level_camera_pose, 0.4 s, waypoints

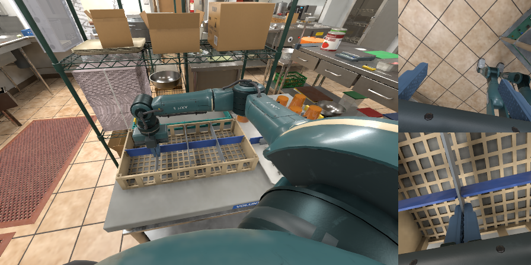R -163 451 383, 0 100 0, 99 0 17, 2. L -554 260 -95, 0 100 0, 77 0 64, 110. Base. Head -40 42. Camera 517, 0 67 74, 100 0 0
R459613346500600500599500517002 L362565226500600500577500564110 B500500500 E500500

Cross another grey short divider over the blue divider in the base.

R459613346500600499599500517015
